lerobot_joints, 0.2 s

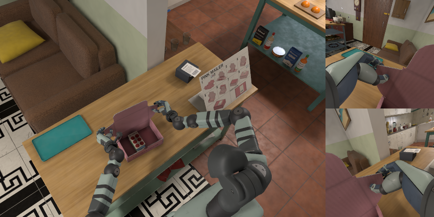R joints 80 40 68 91 -4 50 -4, 671 -158 988, 68 57 -46, 64 -77 0, 27, tips 13 19 105, 18 58 105, 4 59 105, -10 59 102. L joints 48 34 114 90 -8 52 -45, 673 128 990, 67 -56 -48, -64 -77 0, 23, tips 13 -22 104, 17 -57 105, 4 -58 105, -10 -59 103. Torso joints 816. Base. Camera 34 254 2120, 45 -33 -83, -53 -84 5
{"right_j1.pos": 80.5, "right_j2.pos": 40.2, "right_j3.pos": 67.9, "right_j4.pos": 91.4, "right_j5.pos": -3.9, "right_j6.pos": 50.3, "right_j7.pos": -3.6, "right_grip.pos": 34, "right_thumb_x.pos": 12.7, "right_thumb_y.pos": 18.8, "right_thumb_z.pos": 104.6, "right_index_x.pos": 17.7, "right_index_y.pos": 57.7, "right_index_z.pos": 105.4, "right_middle_x.pos": 3.6, "right_middle_y.pos": 59.1, "right_middle_z.pos": 105.1, "right_ring_x.pos": -10.4, "right_ring_y.pos": 59.2, "right_ring_z.pos": 102.1, "left_j1.pos": 47.8, "left_j2.pos": 34.3, "left_j3.pos": 114.5, "left_j4.pos": 90.3, "left_j5.pos": -8.4, "left_j6.pos": 52.0, "left_j7.pos": -44.8, "left_grip.pos": 28, "left_thumb_x.pos": 12.7, "left_thumb_y.pos": -22.1, "left_thumb_z.pos": 104.3, "left_index_x.pos": 17.4, "left_index_y.pos": -57.1, "left_index_z.pos": 105.2, "left_middle_x.pos": 3.7, "left_middle_y.pos": -58.2, "left_middle_z.pos": 105.3, "left_ring_x.pos": -10.3, "left_ring_y.pos": -58.5, "left_ring_z.pos": 102.6, "t1.pos": 816.3, "forward.pos": 0.0, "left.pos": 0.0, "turn_left.pos": 0.0}

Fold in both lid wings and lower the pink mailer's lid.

{"right_j1.pos": 80.5, "right_j2.pos": 40.2, "right_j3.pos": 67.9, "right_j4.pos": 91.4, "right_j5.pos": -3.9, "right_j6.pos": 50.3, "right_j7.pos": -3.6, "right_grip.pos": 24, "right_thumb_x.pos": 12.7, "right_thumb_y.pos": 22.8, "right_thumb_z.pos": 104.6, "right_index_x.pos": 17.7, "right_index_y.pos": 52.8, "right_index_z.pos": 105.4, "right_middle_x.pos": 3.6, "right_middle_y.pos": 54.1, "right_middle_z.pos": 105.1, "right_ring_x.pos": -10.4, "right_ring_y.pos": 54.2, "right_ring_z.pos": 102.1, "left_j1.pos": 47.8, "left_j2.pos": 34.4, "left_j3.pos": 114.5, "left_j4.pos": 90.3, "left_j5.pos": -8.4, "left_j6.pos": 52.0, "left_j7.pos": -44.8, "left_grip.pos": 20, "left_thumb_x.pos": 12.7, "left_thumb_y.pos": -23.6, "left_thumb_z.pos": 104.3, "left_index_x.pos": 17.4, "left_index_y.pos": -52.6, "left_index_z.pos": 105.2, "left_middle_x.pos": 3.7, "left_middle_y.pos": -53.3, "left_middle_z.pos": 105.3, "left_ring_x.pos": -10.3, "left_ring_y.pos": -55.4, "left_ring_z.pos": 102.4, "t1.pos": 816.3, "forward.pos": 0.0, "left.pos": 0.0, "turn_left.pos": 0.0}
